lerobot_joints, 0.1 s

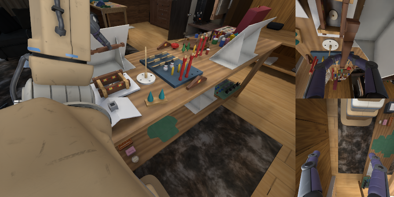R joints 143 19 -108 99 -83 45 75, 365 -177 211, 0 0 -100, 0 100 0, 126, tips 0 -74 146, 0 74 147. L joints 158 19 81 101 72 26 57, 251 648 222, 47 14 -87, -17 98 6, 12, tips 0 15 144, 0 -14 145. Torso joints 346. Base. Head 55 45. Camera 83 68 443, 40 58 -71, 82 -57 0
{"right_j1.pos": 143.5, "right_j2.pos": 18.6, "right_j3.pos": -107.8, "right_j4.pos": 98.7, "right_j5.pos": -83.3, "right_j6.pos": 45.2, "right_j7.pos": 75.4, "right_grip.pos": 100, "right_thumb_x.pos": 0.0, "right_thumb_y.pos": -74.4, "right_thumb_z.pos": 146.1, "right_index_x.pos": 0.0, "right_index_y.pos": 73.7, "right_index_z.pos": 146.7, "left_j1.pos": 157.6, "left_j2.pos": 19.4, "left_j3.pos": 80.8, "left_j4.pos": 101.2, "left_j5.pos": 72.2, "left_j6.pos": 26.1, "left_j7.pos": 57.1, "left_grip.pos": 9, "left_thumb_x.pos": 0.0, "left_thumb_y.pos": 14.5, "left_thumb_z.pos": 144.4, "left_index_x.pos": 0.0, "left_index_y.pos": -14.0, "left_index_z.pos": 145.0, "t1.pos": 346.0, "forward.pos": 0.0, "left.pos": 0.0, "turn_left.pos": 0.0, "pan.pos": 55.1, "tilt.pos": 45.1}

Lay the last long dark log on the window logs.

{"right_j1.pos": 143.3, "right_j2.pos": 18.4, "right_j3.pos": -108.0, "right_j4.pos": 98.3, "right_j5.pos": -83.3, "right_j6.pos": 45.2, "right_j7.pos": 75.1, "right_grip.pos": 100, "right_thumb_x.pos": 0.0, "right_thumb_y.pos": -74.4, "right_thumb_z.pos": 146.1, "right_index_x.pos": 0.0, "right_index_y.pos": 73.6, "right_index_z.pos": 146.7, "left_j1.pos": 157.4, "left_j2.pos": 19.4, "left_j3.pos": 81.0, "left_j4.pos": 101.1, "left_j5.pos": 72.1, "left_j6.pos": 26.0, "left_j7.pos": 57.3, "left_grip.pos": 0, "left_thumb_x.pos": 0.0, "left_thumb_y.pos": -7.2, "left_thumb_z.pos": 133.5, "left_index_x.pos": 0.0, "left_index_y.pos": 19.9, "left_index_z.pos": 125.0, "t1.pos": 345.9, "forward.pos": -31.7, "left.pos": -2.3, "turn_left.pos": 0.0, "pan.pos": 55.0, "tilt.pos": 45.0}
